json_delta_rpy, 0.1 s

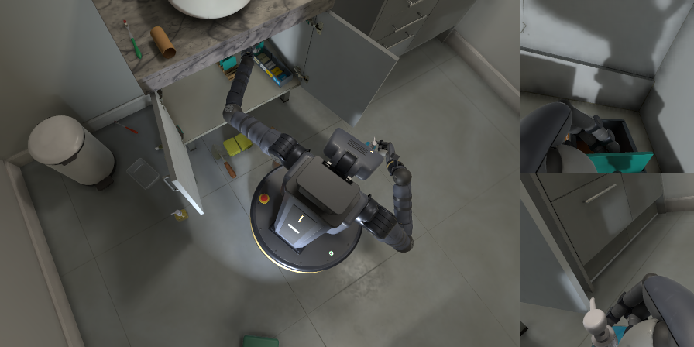R 425 -43 348, -3 82 -57, 100 3 0, 10, tips 15 29 124, 15 63 125, 6 45 63, -10 43 56, -22 42 51. L 547 775 296, 81 -8 -58, -11 -99 -2, 16, tips 15 -32 125, 23 -63 126, 7 -62 125, -10 -41 65, -21 -40 59. Base. Camera -375 -5 1621, 26 20 -94, 64 -76 1

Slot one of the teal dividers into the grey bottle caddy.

{"right": {"grip": 0.00}, "left": {"position": {"x": 0.0, "y": 0.0, "z": 7.0}, "grip": 0.17, "little": {"little_x": -0.5, "little_y": 0.9, "little_z": 0.6}}}
